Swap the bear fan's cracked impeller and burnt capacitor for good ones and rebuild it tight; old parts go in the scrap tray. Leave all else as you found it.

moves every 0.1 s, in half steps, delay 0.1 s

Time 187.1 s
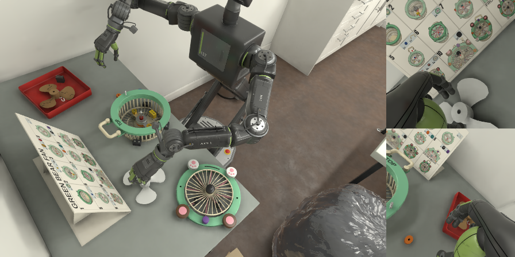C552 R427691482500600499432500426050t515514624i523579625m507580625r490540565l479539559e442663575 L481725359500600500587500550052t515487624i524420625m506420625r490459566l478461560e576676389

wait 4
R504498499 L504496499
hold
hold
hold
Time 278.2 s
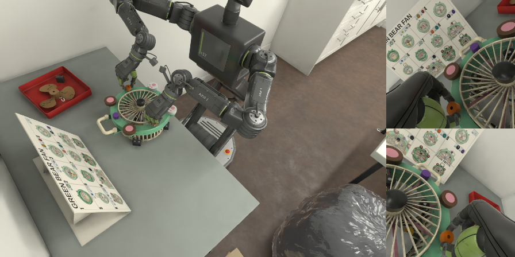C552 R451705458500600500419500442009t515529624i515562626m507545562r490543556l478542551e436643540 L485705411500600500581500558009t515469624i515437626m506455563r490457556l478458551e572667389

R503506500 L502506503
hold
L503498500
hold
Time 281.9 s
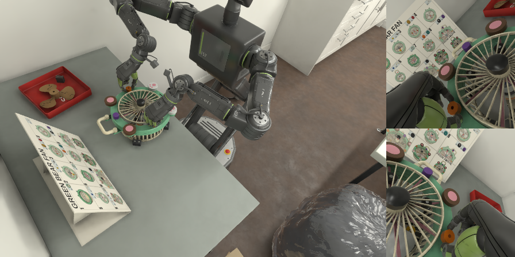C552 R452706457500600500424500436012t514528624i515567626m507543572r490540564l479539559e436643538 L485707411500600501584500554014t517474624i515432626m506457572r490460563l479461557e575668388

R501498502499416498500t501501500i500499500e504516569 L500500500499418498500i500507500l500500502
R501498502499484498500t500504498i500495498 L503500500499482498500t500497499i500505498
R503498500498554501500t500508497i501491497m500500497r500500497l501500498 L504500499500554500500t502492498i501508498m500500498r500500498l500500499
R506498498500588503500t500508498 L507500499500588500500t503490497i502510497m500500497r500500497l501500497e569502478
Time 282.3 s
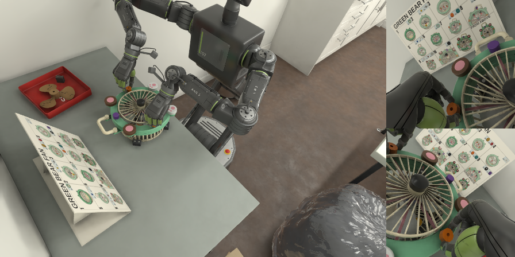C552 R451706458500600500447501415009t515530624i515565625m506543574r490540566l479539559e436646551 L485707411500600500563500578009t515471625i515436626m506457574r490460566l479461560e564667391

R505496496500596503500m500500497r500500497l501501497e504476405 L506498501500596500500t501490497m500500497r500500497
R503496498500598503500m500500497r500500497l501500497 L503498500500598500500m500500497r500500497l501499497
R502494499501588502500t503506499i501494499r500500498l500500498 L502498499500590503500t499494498i501508498l500500498
R502494499501554502500t501502500i500498500m500500501r500500501l500500501 L502496499500556503500t500498500i500502500m500500501r500500501l500500501
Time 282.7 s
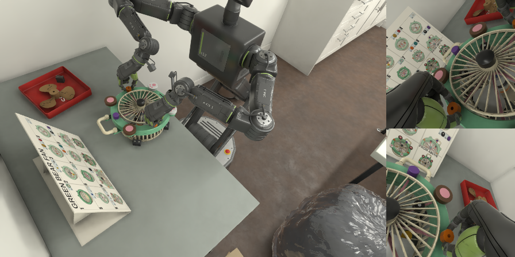C552 R452707458500600500405500469008t512530624i515564625m506543570r490540561l479539556e436643533 L485707411501600500598499518008t517470624i516436626m507456571r490460562l479460556e578668387

R502496499501512502500t500499500i500502500l500500502 L501496502501512502500t500501500i500498500
R501496502500464500500t501498500i500503500e497496531 L501498504500462500500t500503500i500496500
R501498504499426498500 L501498504500426500500t500504500i500496500
R501498504500408497500i500501500 L500498503500408500500t500503500
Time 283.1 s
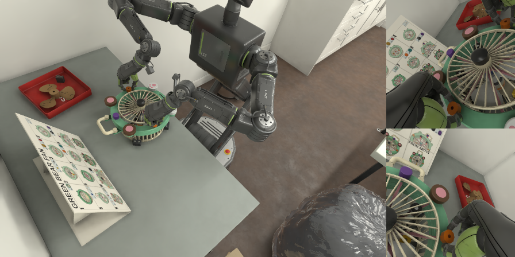C552 R452706457500600500406500465012t513528624i515567625m506543571r490540563l479539557e437642529 L485707411500600500597500523012t518472624i515433626m507456572r490460564l479461557e580668387

R501500504500406497500t502506500i500495500m500500503r500500503l500500502e495520593 L500498503500406500500t497494500i500507500m500500502r500500502l500500502e434490514
R500500503499406498500t502505500 L498498501500406500500t497494500i500508499
R501500502499418498500t502502500i499500500l500500502 L501498502499418498500t498494500i500506499r500500502
R503498500499480498500t500503499i500495498 L503498500499480498500t500498499i500506498
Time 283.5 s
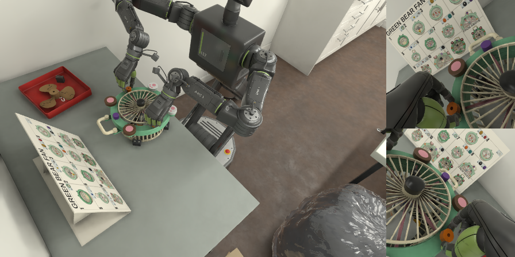C552 R451706458500600501450500414009t515530625i515566626m506543574r490540566l479539559e435646548 L485707411499600500561500579009t514470625i515435626m507456574r490460565l479461559e568667390

R503498500498550501500t499507498i501490497m500500497r500500498l500500498e498488463 L506498501499550498500t502494498i501510497m500500499r500500499l500500499
R506498498500586503500t499508498r500500497l501500497 L507498499500586500500t502491497i502514496m500500497r500500497l500500497
R506496498500596503500m500500497r500500497 L507498499500596500500i502513497e569498481
R504496499500596503500t502508498m500500497r500500497l501501497e508478398 L503498500500598500500t498491498m500500497r500500497l501499497
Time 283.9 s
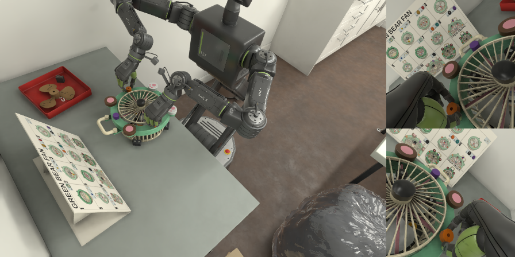C552 R451706458500600500422500437008t513531624i515565625m506543571r490540563l479539557e435645543 L485707411501600500585499553008t517469624i515437626m507456572r490460564l479461557e571667389

R500496500501590502500t502507498i501493498l500500498 L503496500500592503500t498493498i501509498
R500496500501558502500t501503499i501497499m500499500r499500500l500499500 L502496499500558503500t499497499i500502499m499500500r499500500l500500501
R502496499501518502500t500499500i500502500m500500502r500500502l500500502 L500496497501516502500t500501500i500497500m500500502r500500502
R501496502500468500500t500498500i499504500l500500502 L500498500500468500500t500503500i500495500
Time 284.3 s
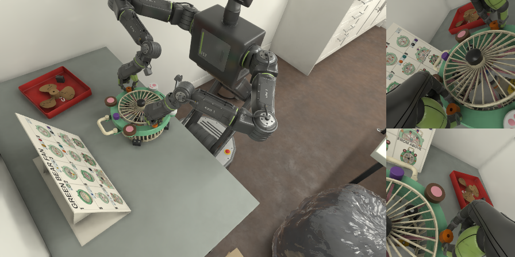C552 R452707457500600500401500484009t512529624i515565625m506543570r490540562l479539556e437642526 L485707411500600500600500503008t518470624i515438626m506456571r490460562l479460556e580667387

R500496503499428498500t501498500e490504574 L501498502500428500500t499503500i499495500
R499498506500410497500 L500498503500410500500t499503500
R501500504500406497500t502506500i500496500m500500503r500500503l500500502 L498498504500406500500t497494500i500506500m499500502r500500502l500501503
R501500502499404498500t502501500 L500498503500404500500t497494500
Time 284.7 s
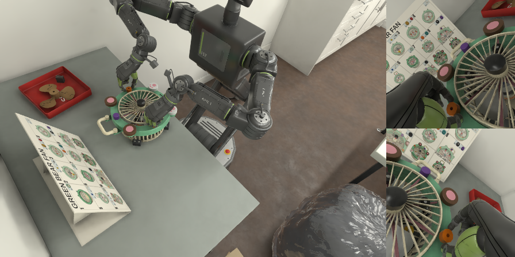C552 R452706458500600501423501436013t513527624i515568625m506544571r490540564l479539557e436643538 L485707411500600501585500553014t518474624i515433626m507456572r490460564l479460557e576667388

R501500502499414498500i501495500l500500502e503516572 L501498502499414498500i501507500
R501498502499474498500t501503499i501497499 L503498500499474498500t500498499i501505498
R506498501498546501500t501508498i501493498m500500499r500501498l500500499 L506498501499548498500t501494498i501509497m500500499r500499499l501499499e536494487
R510498497500584503500t501510498i501492498m500500497r500500497l501500497 L509498498500586500500t501492497i502511496m500500497r500500497l501500497
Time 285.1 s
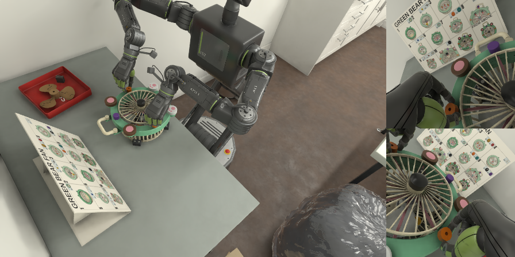C552 R451706458500600500449500414009t515530624i515565625m506543574r490540566l479539560e436646551 L484707411500600500561500579007t515469624i515437626m506456574r490460566l478461560e564667391

R507496497500594503500e500476408 L507498499501594502500t499492498l501500497
R503496498501596502500t504508498m500500497r500500497l501501497e505474401 L504498499501596502500m500500497r500500497l501500497
R500496497501594502500t504506499i501495499m500500498l500500498 L502496499500594503500t498494498i501508498
R503496498500562503500t502503499i500498499m500500499r500500499l500499500 L500496497500562503500t499497499i500503499m500500499r499500500l500499500
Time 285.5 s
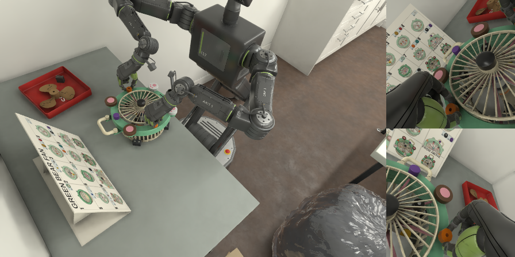C552 R452707458501600500406501466007t512531624i516563625m507544570r490540562l479540556e436643534 L485707411501600500598499522006t517469624i516439625m506456571r491460562l479461556e578666387

R502496496500522503500t500501500i499502500m500500502r500500502l500500502 L500496497500522503500t500500499i499498500m500500501r500500502l500500502
R500496497500472500500t501498500i500503500m500500502l500500502 L500496500500474503500t500501500i500496500
R500498500500432497500i500503500e491500569 L500498500500432500500t499503500i500495500
R500498503500412497500t502499500i500502500 L500498500500412500500m500500501
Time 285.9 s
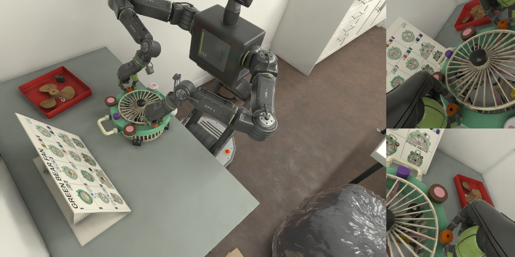C552 R452706457500600500405500467011t511529624i515566625m507544571r491540564l479539557e437643528 L485707411500600500598500520010t518471624i516436625m506456571r491460564l479461558e580667387

R501498504499406498500t504501500i500498500m500500503r500500502l500500502 L500498503500408500500t497500500i499503500m500501503r499500502l500500502
R501500504499406498500i500497500 L500498503500406500500t497500500
R500500503499410498500t502501500i500496500e503520574 L500498503500410500500i500504500r500500502e420492525
R501498502499466498500t501503500i500499500 L501498502499466498500t499497499i500502499
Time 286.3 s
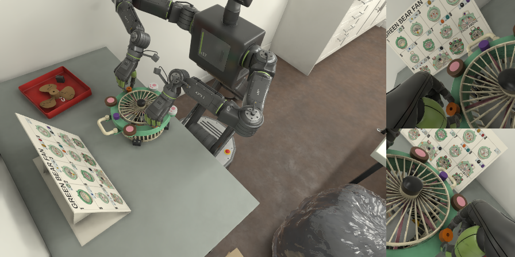C552 R451706458500600501447500415011t515529624i515566625m507544574r491540565l479539559e435646547 L485707411499600501563500578011t515472624i515436626m506457574r490460566l479461560e568667389

R503498500500540500500t501507499i501495499m500500498r499500499l500500499 L504498502499540498500t501493499i501506498m500500498r500500498l500500498
R509498498501582502500t501508498i501493498m500500497r500500497l501500497 L509498498500582500500t501491498i501508497m500500497r500500497
R507496497500594503500m500500497r500500497e503474408 L507498499500594500500i501507498m500500497r500500497l501500497
R505496496500598503500t503508498i501493498m500500497r500500497l501501497 L504498499500598500500t498494498i501507498m500500497r500500497l501499497
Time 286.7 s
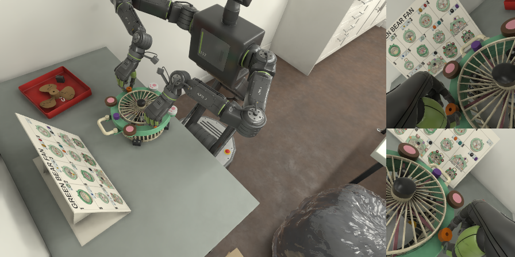C552 R451707458500600501425501434007t513532624i515564625m507544572r490540564l479539557e435645544 L485707411501600500583500556006t517469624i516438625m506457572r490460564l479461558e571666389

R502496496500596503500t504507498l500500498 L502496499501596502500t498495499l501500498
R502496496500566503500t502504499i500498499m500500499l500500499 L500496497501566504500t499498499i500503499m500500499r500500499l500500501
Rt501500500i500501500m500500502r500500502l500500501 Lt500499500i500499500m500500502r500500502e513496497
R500496497500478500500t501498500i500503500m500500502r500500502l500500502e500496516 L500498497501478502500t500501500i500496500m500500502
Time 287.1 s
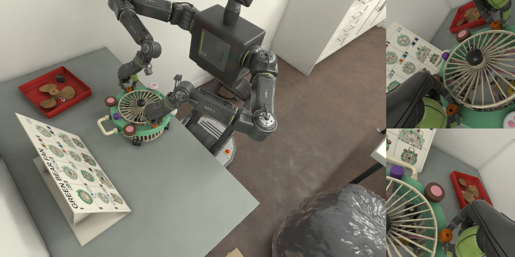C552 R452707458500600500401500483008t512531624i515564625m507544570r490540562l479539555e437642526 L485707411500600500600500504008t518470624i516439625m506457570r490460562l479461556e580668387

R500496500500436497500t502498500i500503500 L500498500500436500500t499501500l500500501
R500498503500414497500 L501498502500414500500
R501500504499406498500t503500500i499500500m499500503r500500503l500500503e493520597 L500498503500406500500t496501500i499499501m500500503r500500503l500500502
R501500504499406498500i499497501 L500498503500406500500t497500500i499498500
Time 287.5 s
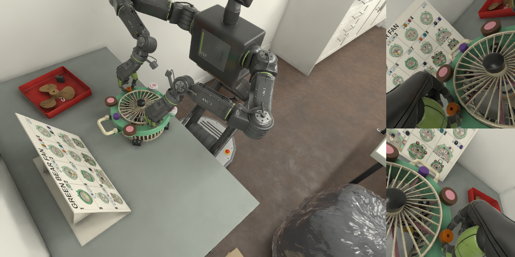C552 R452706457500600501421500439012t513528624i515567625m507544572r490540564l479539557e436644537 L485707411500600501587500550011t518472624i516435625m506457572r490460564l479461558e576666387

R500498503499408498500i500497501 L500498503500408500500t498495499i500502499m500500501r500500501l500500501
R501498502499434498500t501499500i501495500 L501498502499432498500t500490498i501508498m500500497r500500497l500500497
R503498500499470498500t501503500i501496499m500500499l501500500 L502498503499470498500i501507499l501500497
Rt501507499i501492498m500500497r500500498l501500498 Lt501495499m500500497r500500497
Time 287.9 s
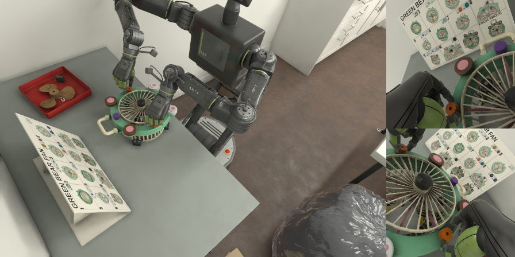C552 R451706458499600500465500407011t515528624i515566626m506544575r490540566l478539560e436648553 L485707411500600500547500588007t515468624i516436624m506457572r490460564l478461558e562665392

Rt500508498i501491497r500500497l501500497 Lm500500497r500500497l501499498
Rt500508498i501490497m500500497r500500497 Lt501495499m500500497l500500498
Rm500500497r500500497l500500497 Lm500500497r500500497l500500498
R506498501500512500500m500500497r500500497 L503498500500512500500m500500497r500500497l500500498
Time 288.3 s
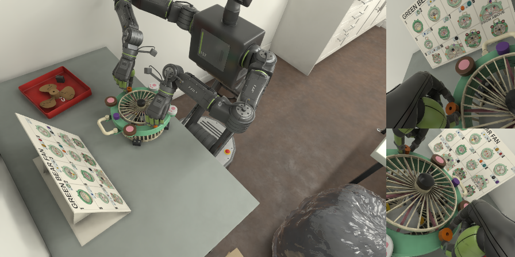C552 R451706458500600500466500406007t515531624i515564625m506544571r490540563l479540557e436648553 L485707411500600500546500589007t515468624i516436625m506457568r491460561l479460555e561665392

R506498498500544500500m500500497r500500497l500500498e498484466 L506498498500544500500i500506499m500500497l500499498
R509498495501576502500m500500497r500500497l500501498 L508498494500576500500t500494498i500507498m500500497r500499498l500499498
R509496495501592502500 L508498494500592500500m500499498
R506496495500596503500t504507499m500500497r500501497l500501498e505478401 L506498495501594502500t498493498i501507498m500499498l500499499e570502485
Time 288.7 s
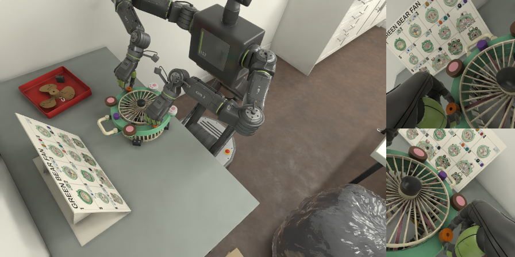C552 R452706458500600500433500426007t512531624i515564625m506544567r490540560l479540554e435645547 L485707411501600500577499564007t517468624i515437625m507456565r491460558l479459552e569666389

R505496496500598503500e512478396 L505498496501594502500r499499499l500499499
R503496497500588503500t504505499i501494499r500500499 L503498495500586503500t498495499i501504499
R502496496500552503500t501502500i500499500m500500501r500499501l500500501 L502496493500552503500t499499500i500501500m500500501r500500501
R502496496501508502500t500499500i500502500m500500502 L501498494500506503500t500501500i500499500r501501501l500501501
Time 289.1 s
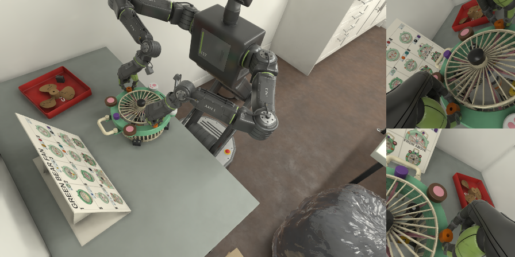C552 R452707457500600500402500481008t512531624i515564625m506544565r491540558l478541553e437642527 L486707411501600500600499505008t518469624i516437625m507456563r490459557l478458551e581666387

R500498497500462500500t501497500i500503500r500500501 L500498497500460500500t499502500i500498500
R502498499499428498500e489506573 L502500499502426499500
R501498502499412498500 L501498502500410500500
R501498504499408498500t503506500i500494500m500500508r499501507l501498506 L501496502498408501500t497499500m500501510r499500508l501502507
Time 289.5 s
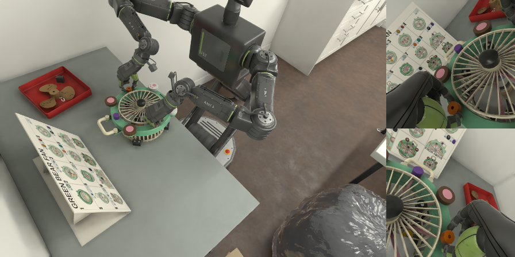C552 R452706457500600500414500449013t512527624i515567626m506544567r491540559l478541554e436643533 L486707410501600501592499539012t518471624i516434625m507456564r491460558l478459552e579666387

R501500504499406498500t503506500e500520590 L501498502500406500500t497494499i500504499m500501509r499500507l501501506
R501498502499418498500t502500500i500494500m500500506 L500498503500418500500t499491498i501507498m500500503r499499502l501500502
R500498500499484498500t500503499i501495498m500500501 L500498500499484498500m500500497r500500497l501500497
R500500500500556500500t499508498i501490497m500500497r500500498l500501498 L500498500499554498500r500500497l501500498e540492486
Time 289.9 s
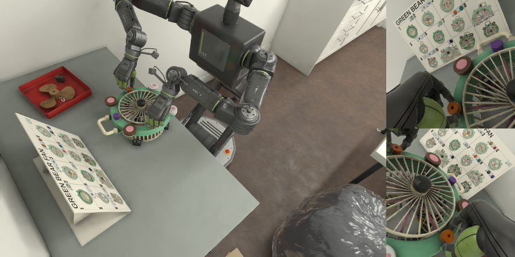C552 R452706457500600500457500410011t516528625i515564626m506544574r490540566l479539559e436646550 L485707411499600500554500584009t514470624i516435625m507456571r490459563l479460557e565665391

R504498499501590502500t499511497i502491497r500500497l500500497e499480422 L504498499500588500500t502494499i500505499m500500497r500500497l500500498
R504496499500596503500i501492498m500500497l501500497 L504498499500596500500t501495499i500503500m500500497r500500497l500500498
R502496499500594503500t502509498m500500497r500500497l501500498 L503498500500596500500t499495499i500505499m500500497r500499497l500499498
R500496500500588503500t503507498i501493498e515484406 L503498500500588503500t499496499m500500498r500499499
